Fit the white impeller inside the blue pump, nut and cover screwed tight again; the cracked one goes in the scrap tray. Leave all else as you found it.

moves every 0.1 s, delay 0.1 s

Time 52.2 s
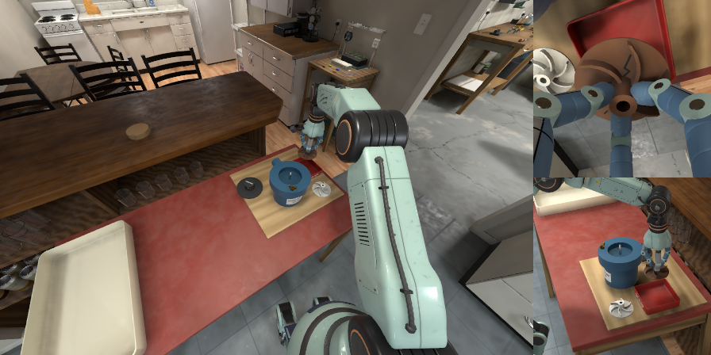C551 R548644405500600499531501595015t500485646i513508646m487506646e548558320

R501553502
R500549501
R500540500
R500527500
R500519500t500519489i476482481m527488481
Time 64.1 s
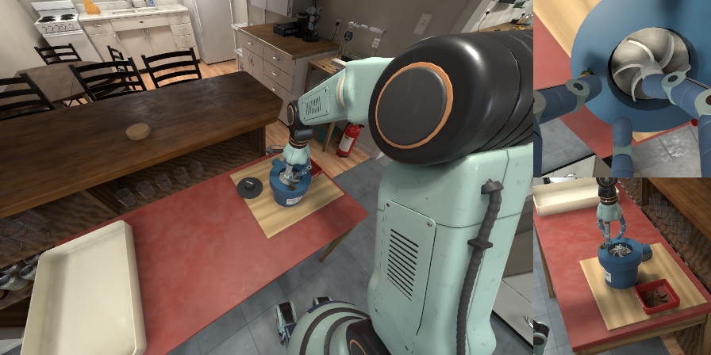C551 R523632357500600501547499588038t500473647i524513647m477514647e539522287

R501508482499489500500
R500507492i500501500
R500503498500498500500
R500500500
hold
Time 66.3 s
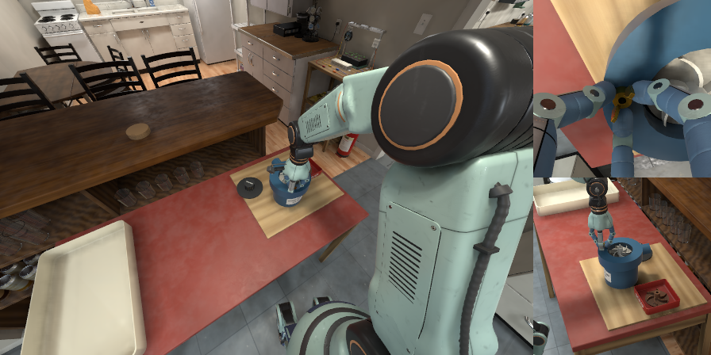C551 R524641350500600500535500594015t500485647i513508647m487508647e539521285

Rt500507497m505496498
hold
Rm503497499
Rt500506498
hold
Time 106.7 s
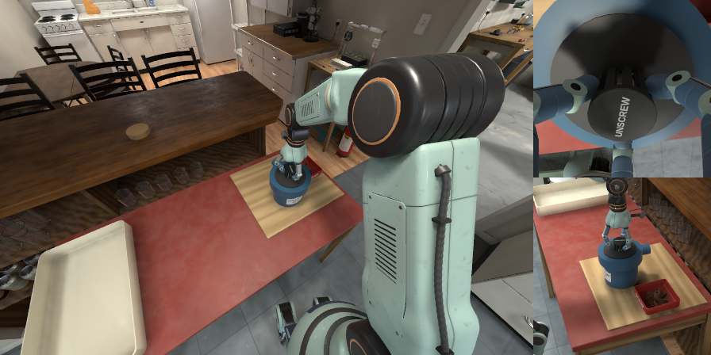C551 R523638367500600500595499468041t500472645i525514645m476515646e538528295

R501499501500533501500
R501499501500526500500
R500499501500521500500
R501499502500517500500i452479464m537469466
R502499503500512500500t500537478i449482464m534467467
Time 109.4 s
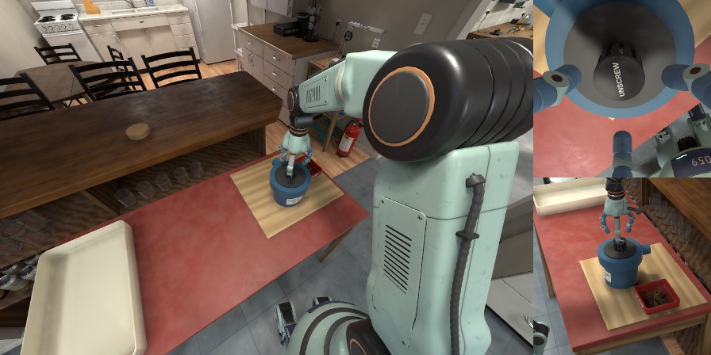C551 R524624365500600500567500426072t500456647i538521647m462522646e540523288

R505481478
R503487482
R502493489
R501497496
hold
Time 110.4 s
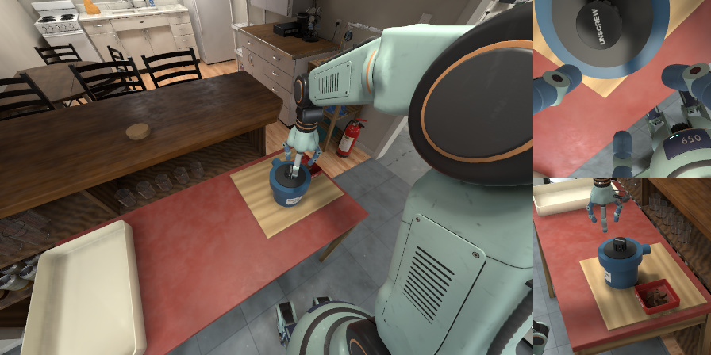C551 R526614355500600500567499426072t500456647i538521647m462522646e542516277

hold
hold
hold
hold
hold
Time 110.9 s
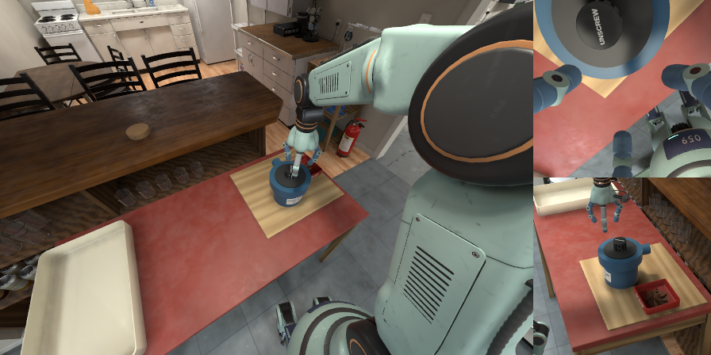C551 R526614355500600500567499426072t500456647i538521647m462522646e542516277

done
